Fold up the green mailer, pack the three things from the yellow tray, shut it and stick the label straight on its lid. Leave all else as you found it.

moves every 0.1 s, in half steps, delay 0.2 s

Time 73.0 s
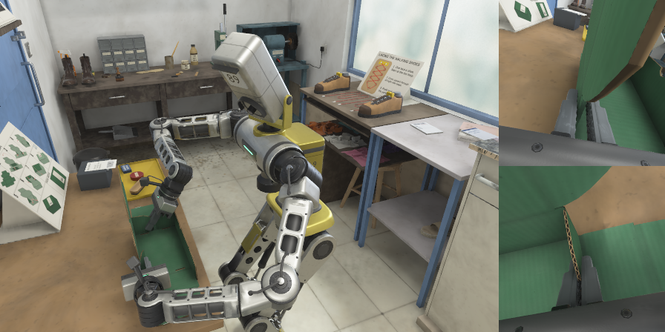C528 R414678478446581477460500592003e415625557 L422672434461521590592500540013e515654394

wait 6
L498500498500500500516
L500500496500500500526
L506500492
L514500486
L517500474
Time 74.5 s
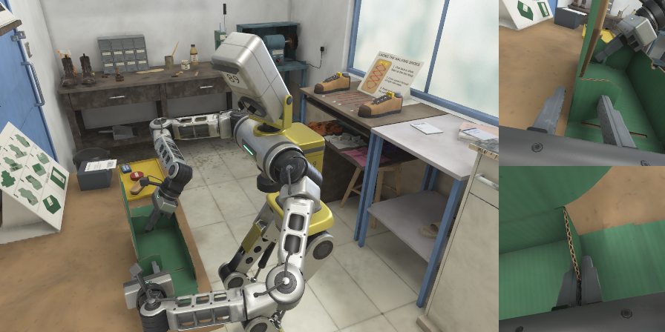C528 R414678478446581477461500592003e415625557 L426671427461521590592500540042e518653393

L559496469496500500500
L582500476494500498500
L596500480494500496497
L604504492494500496500e598444482
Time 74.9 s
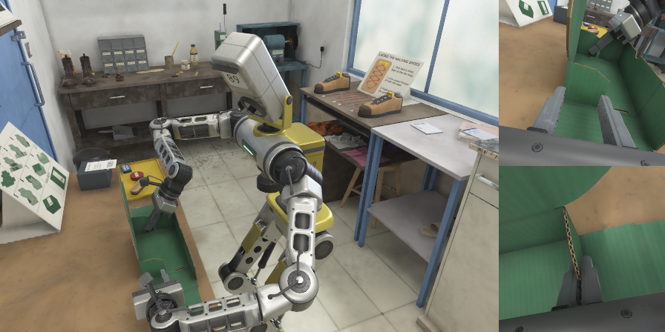C528 R414678478446581477461500592003e415625557 L436670419461523589591500540042e524650390

L606506506494500496500
L604510522492502496500
L597512532492502496500
L583514534492502496500
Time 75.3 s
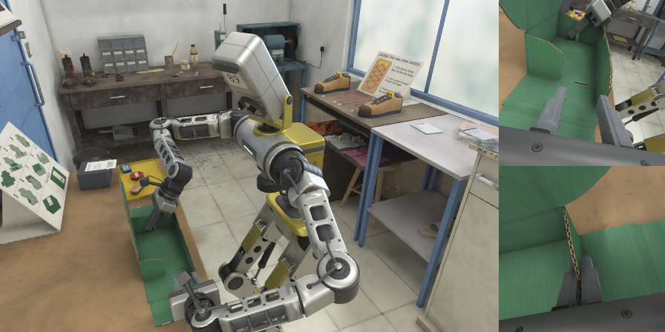C528 R414678478446581477461500592003e415625557 L458672419461529587591500541039e545639387

L565514533494502496500
L529514537494500498500
L493514538494500498500
L467512527
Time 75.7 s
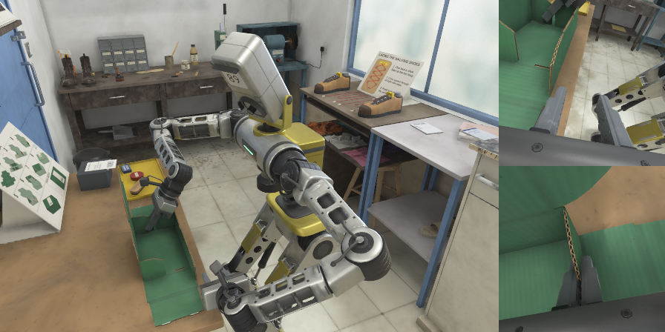C528 R414678478446581477461500592003e415625557 L474674426462535586591500541039e558623387

L450508511498500498505
L442500503504500502500
L440492507510500504504
L444488523512500506500
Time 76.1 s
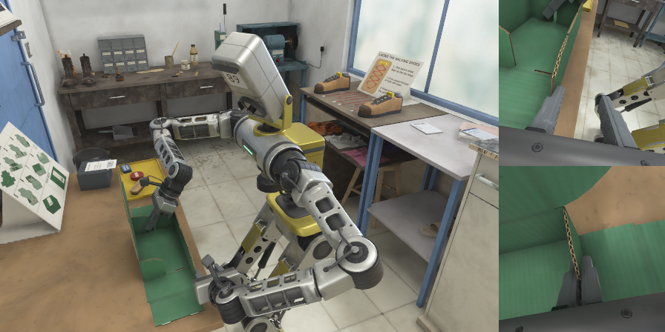C528 R414678478446581477461500592003e415625557 L466677431462537585591500541044e555629387

L453484541512500506496
L463484555512500506500
L471486559512500506494
L479488552510500506500
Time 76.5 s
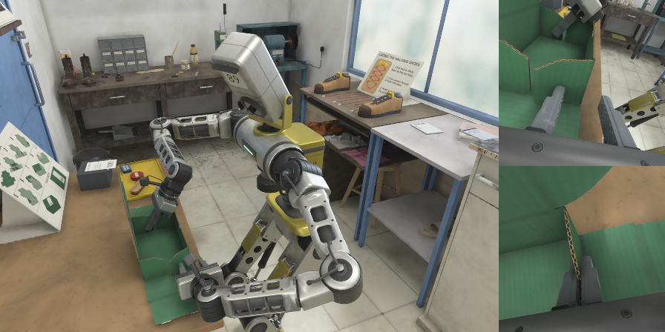C528 R414678478446581476460501592003e415625557 L455674437461528588591500540044e547640388

L485490542506500504500
L492494524
hold
hold
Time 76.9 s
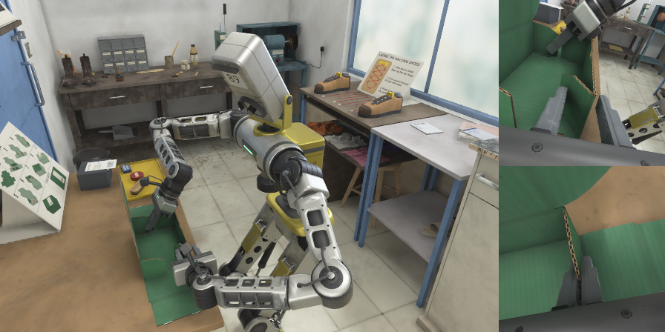C528 R414678478446581477460500592003e415625557 L451672447461521589592500540038e543646389

L502502500500500500486
hold
hold
hold
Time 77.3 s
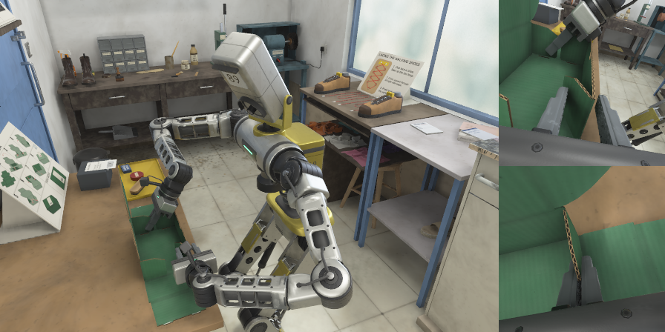C528 R414678478446581476460500592003e415625557 L451672447460521589591500541024e543646389

L502500500500500500489
hold
L504500502
hold
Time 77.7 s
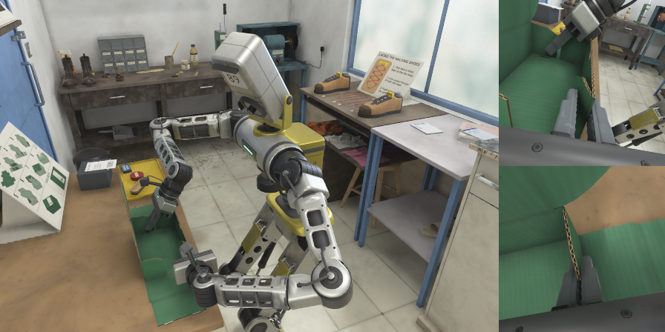C528 R414678478446581476460500592003e415625557 L451672447460521589591500541013e543646389

hold
hold
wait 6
L502500500500500500517
L502500498500500500527
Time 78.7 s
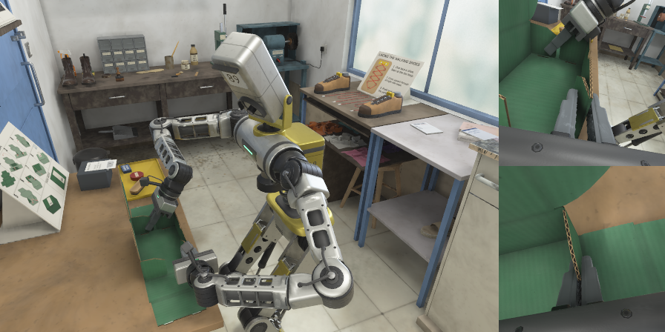C528 R414678478446581476460500592003e415625557 L451672447460521589591500541013e543646389

L502500490
L502500480
L509500468
L515498460500500500503
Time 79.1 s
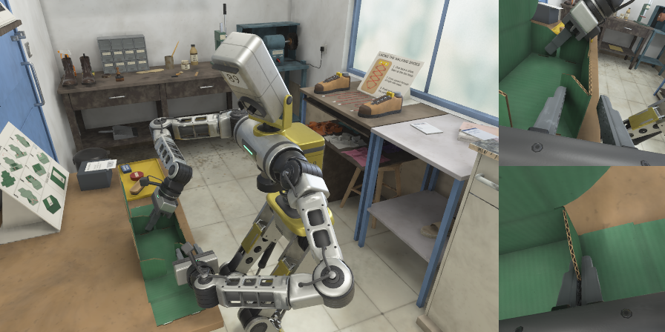C528 R414678478446581477460500592003e415625557 L452672446460521589591500541040e544646389

L521496456
L523496454498502500496
L517494458486514504500
L509494464472528511494
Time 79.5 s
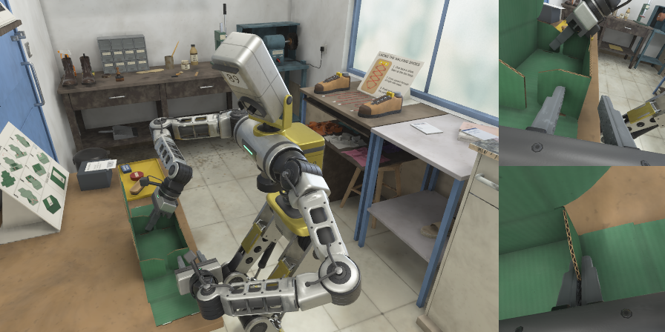C528 R414678478446581477461500592003e415625557 L455671437460521589591500540042e547642388

L505494462462538517500
L507496458454544519494
L507496452450546519500
L505496450450546519495e448486493
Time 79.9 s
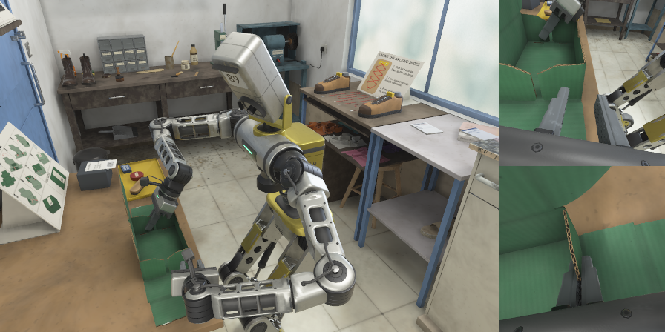C528 R414678478446581477461500592003e415625557 L458670429477538590597515518027e543641387

L505498448450546519500e452484495
L505500448450546519494
L503506446450546519500
L501512444450546519495
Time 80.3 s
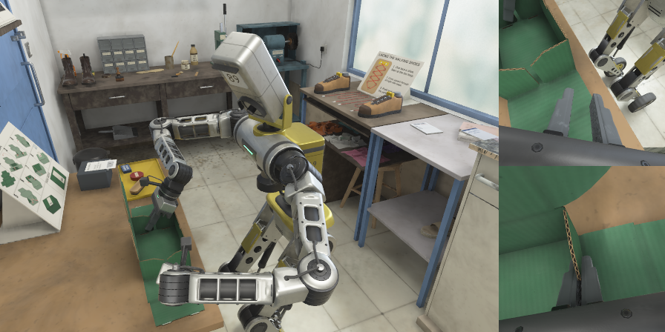C528 R414678478446581477461500592003e415625557 L459669418498567574593528477016e533639386

L501516444450546519500
L501516444450546519496
L499514444450546519500
L497514444450544519495
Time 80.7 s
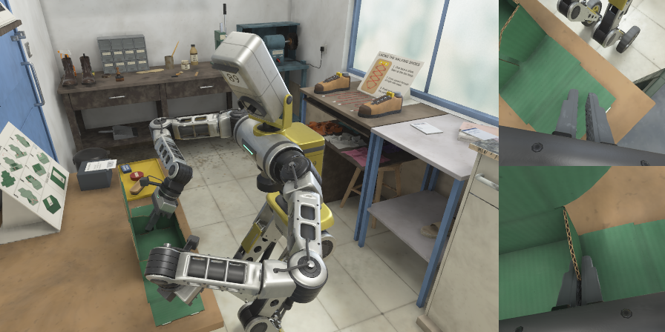C528 R414678478446581477461500592003e415625557 L459672406507590544574525438005e526637386

L497518446454542517500
L497524454460536515500
L495532472474524511500
L498536490488512504500
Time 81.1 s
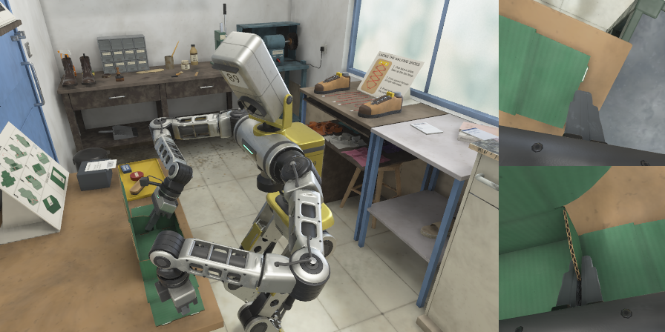C528 R414678478446581477461500592003e415625557 L459675394503600509548506412000e527635385

L498524498
hold
hold
hold
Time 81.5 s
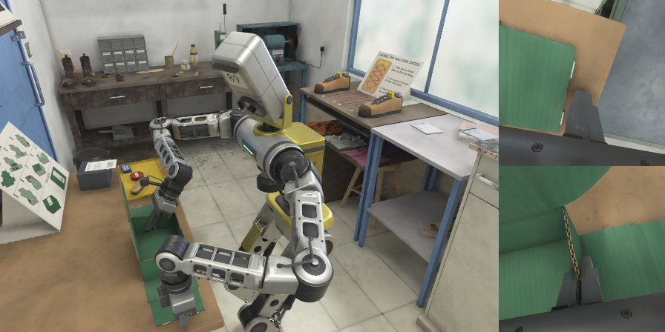C528 R414678478446581477461500592003e415625557 L458681392500600500540500408000e529636385

L498506502
L494512504
L492508508500502500500
L492502512
L492500514
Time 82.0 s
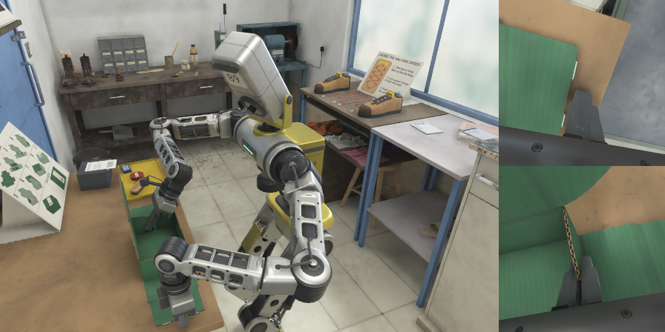C528 R414678478446581477461500592003e415625557 L458682392501600500540500408000e529636385

L494500514502500502500
L496494510510498506500
L496490508522498510500
L496488508530496513500
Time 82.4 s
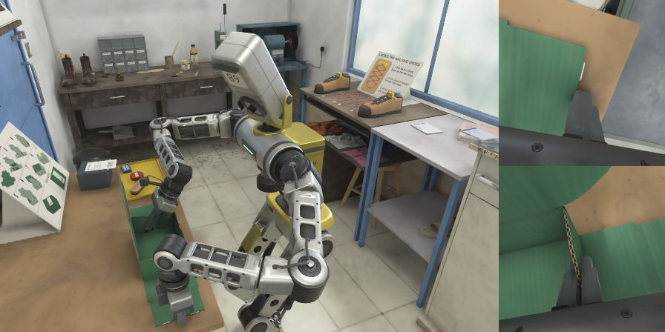C528 R413678479446581477461500592003e415625557 L457682394500600501540501408000e527637386

L496490508534496515500
L496490508536494517500
L496490508536494517500
L496490510534494519500
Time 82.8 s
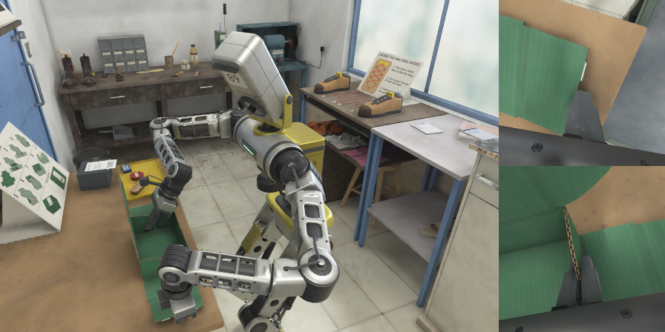C528 R413678479446581477461500592003e415624557 L456680395490597522541524412000e532636385

L494490512534492519500
L494490514536490519500
L494490516536492519500
L492490516534492519500
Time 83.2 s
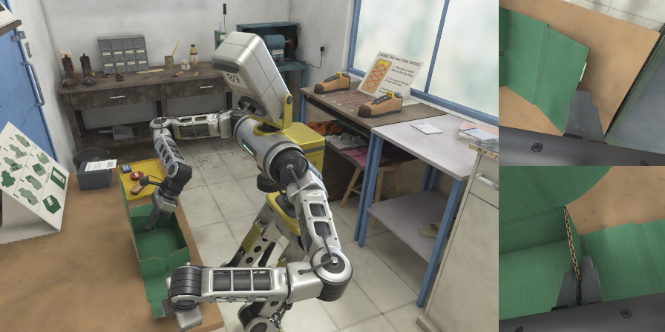C528 R413678479446581477461500592003e415624558 L456678396476587543541549423000e539635385

L492488518532492519500
L492482516530492519500
L492478518528492517500
L490478520520494512500
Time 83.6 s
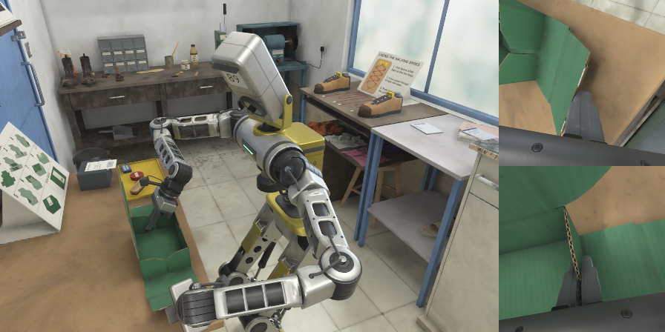C528 R413678478446581477461500592003e415625557 L455675399462570561537571440000e544635386

L490480524512498508500
L487482532504500502500
L483486538494498496500
L475488541484494498500
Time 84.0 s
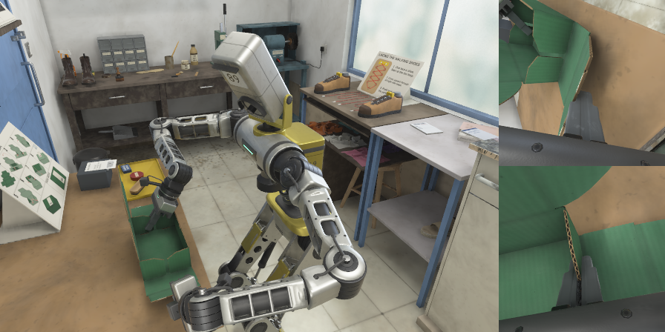C528 R414678478446581477461500592003e415625557 L453671404455558568532581451000e547635386

L467490543476488502515
L465484531472480509500
L468474523472476517540
L470464523478480522531
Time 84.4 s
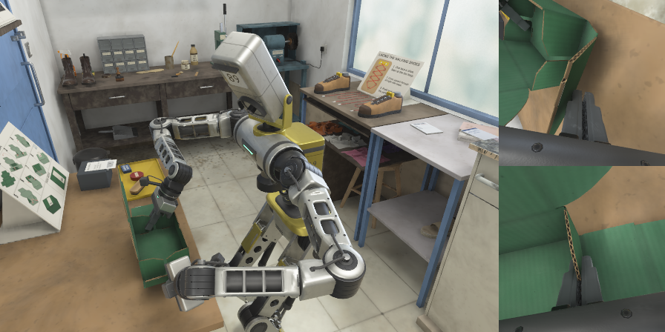C528 R413678478446581477461500592003e415624557 L446667412449568553536573442015e546633386

L473458527485488526510
L471460535488494524500
L471468545492496518500
L471480553496498510500
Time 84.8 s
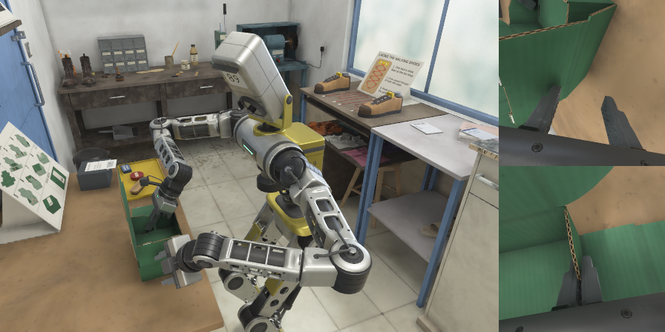C528 R414678478446581476461501592003e415625557 L441661417434565539532571437052e548630386

L475492555498498504504e458522499
L479504546498500500500
L485510536498500498500
L490508520
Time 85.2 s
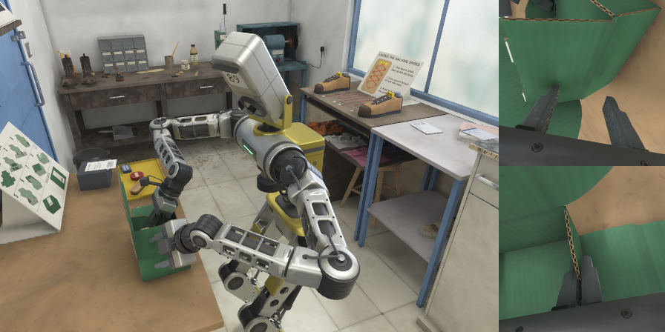C528 R414678478446581476461501592003e415625557 L435657428430562536528570435056e543634385

hold
L500502502
hold
hold
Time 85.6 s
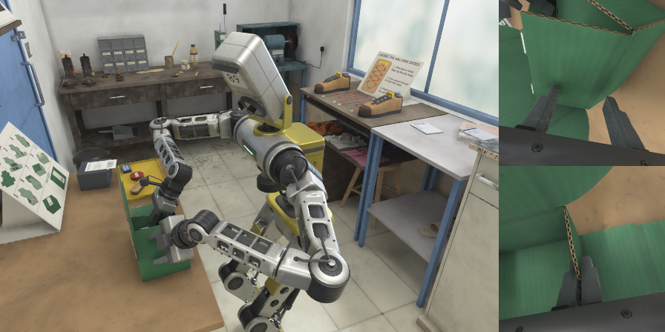C528 R413678478446581477461500592003e415625557 L434658431430562535529570434056e538637385

L496508504490502496500
L494514508480502492497
L492518510470502487500
L494520506464502483495
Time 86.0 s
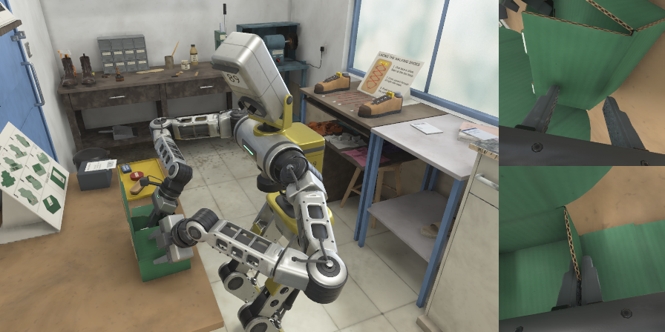C528 R413678478446581477461500592003e415625557 L433659432431565533530566431056e537637386

L496520504460502483500
L498520502458500481491
L500520498456500481500
L500522498458500481493
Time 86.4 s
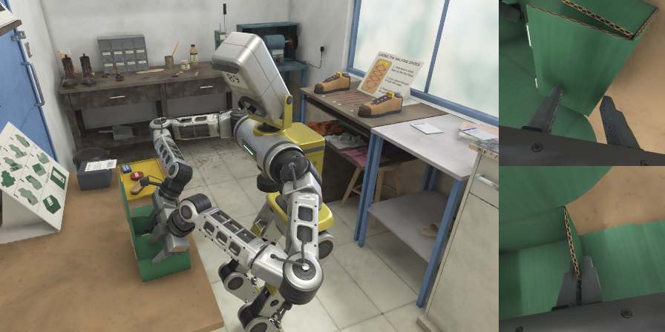C528 R413678478446581477461500592003e415625557 L432662433440579514535542416041e525639387

L502530496462500483500
L502536498468500485500
L502544498476500488500
L500548498486500492500
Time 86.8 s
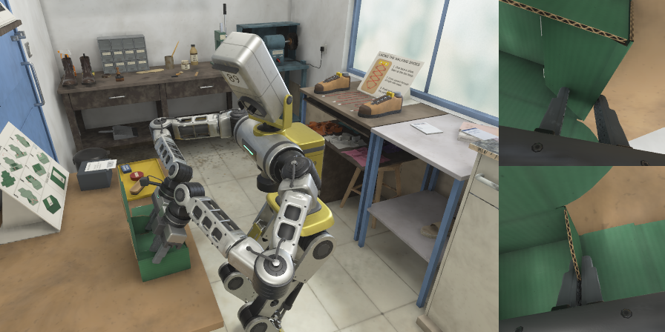C528 R413678478446581477461500592003e415625557 L432666433450586489539511408034e511639390

L500544498494500494500
L502534498498500496489
L504522494
L504508490500500500475
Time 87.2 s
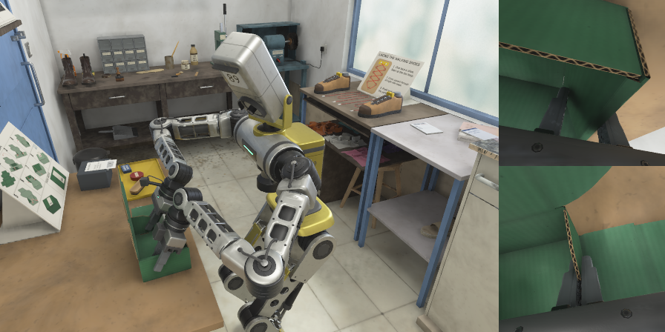C528 R414678478446581477461500592003e415625557 L432674432454587481539500408033e506642392

L504498488
L504494490500500500467
L504496492
L502496498
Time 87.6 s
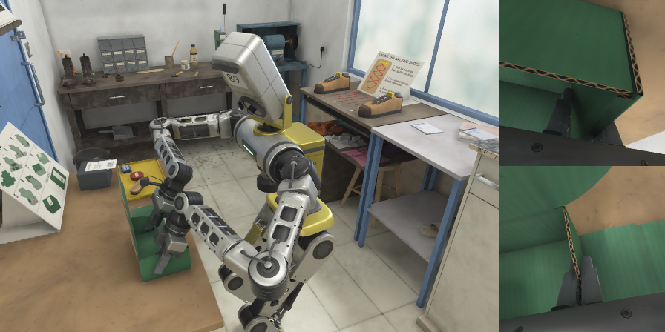C528 R414678478446581477461500592003e415625557 L433675431454587481539501408020e508642391

hold
hold
hold
L498508502500502500508
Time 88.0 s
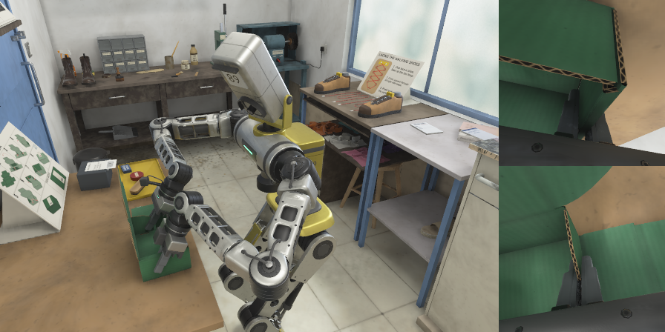C528 R413678478446581477461500592003e415625557 L433675430455587480539499408009e509641391

L498518502
L500528502
L502538502
L502542502
L500540502
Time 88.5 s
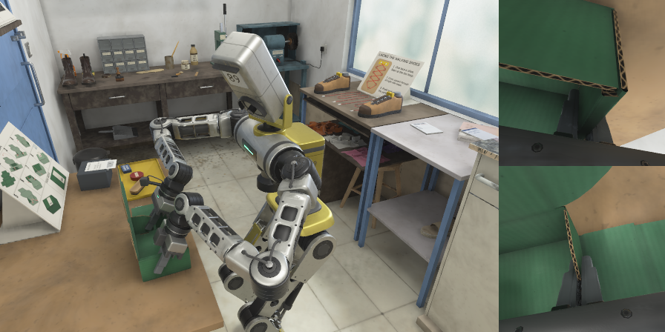C528 R413678478446581477461500592003e415625557 L433676430454586480539499408010e509642391

L500542500
L500542500
R500502496
hold
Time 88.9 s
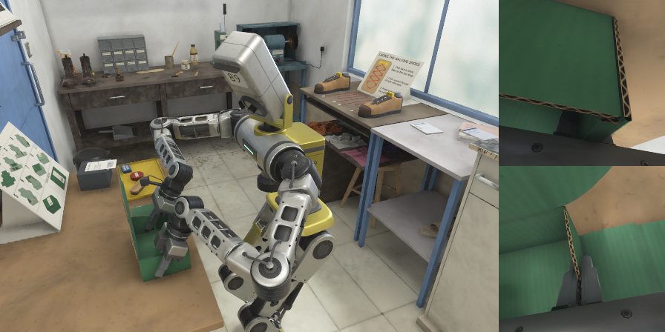C528 R414678479446581477461500592003e415625557 L433679430455587481539500408010e510643391

hold
hold
L498526500
R500500496500498500520 L498514500
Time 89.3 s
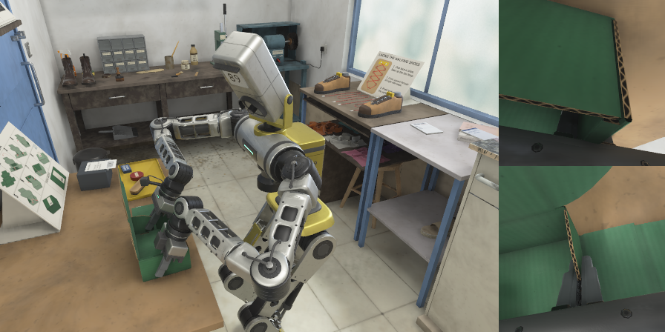C528 R414678479446581477461500592003e415625557 L434679430456588481539499408009e509643391

L498506500
R498498498500500498504 L498500500
R500486502502500494500 L498498500
R500468504504502492505
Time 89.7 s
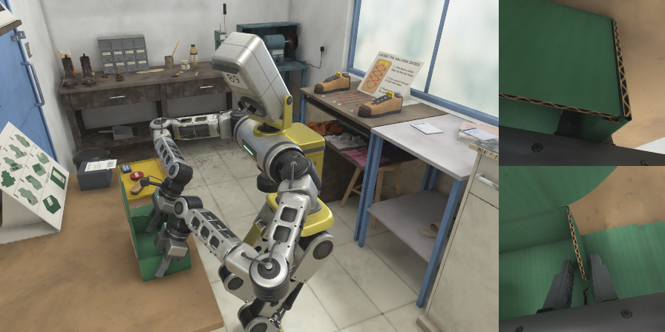C528 R414678478446581477460500592024e415625557 L434679430456588481539499408009e509643391

R500442508506502486500
R496426518508502482500
R485430544508502484500
R475446569508500486489 L498502498
